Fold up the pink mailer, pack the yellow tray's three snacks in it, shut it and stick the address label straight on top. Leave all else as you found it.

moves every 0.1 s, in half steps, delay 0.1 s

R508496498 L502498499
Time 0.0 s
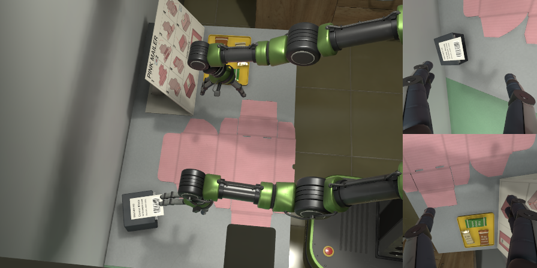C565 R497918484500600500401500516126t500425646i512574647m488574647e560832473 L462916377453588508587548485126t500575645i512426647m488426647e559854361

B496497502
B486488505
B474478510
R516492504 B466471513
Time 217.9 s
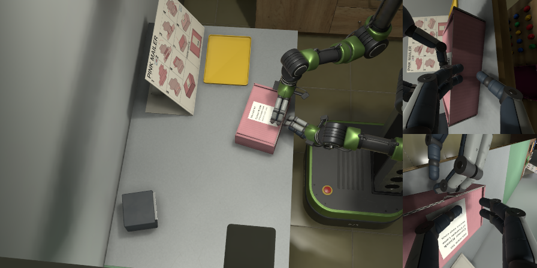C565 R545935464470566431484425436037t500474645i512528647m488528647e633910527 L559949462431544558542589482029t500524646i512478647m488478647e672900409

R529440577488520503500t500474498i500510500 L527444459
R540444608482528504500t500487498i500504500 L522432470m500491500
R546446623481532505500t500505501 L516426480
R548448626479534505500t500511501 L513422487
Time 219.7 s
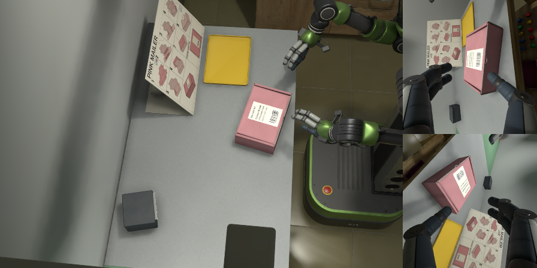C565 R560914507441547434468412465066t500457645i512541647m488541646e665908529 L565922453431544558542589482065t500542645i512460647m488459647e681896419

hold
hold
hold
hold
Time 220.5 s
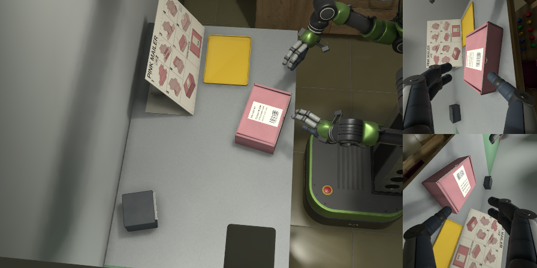C565 R559914507441547434468412465066t500457645i512541647m488541646e665908529 L565922453431544558542589482065t500542645i512460647m488459647e681896419

done
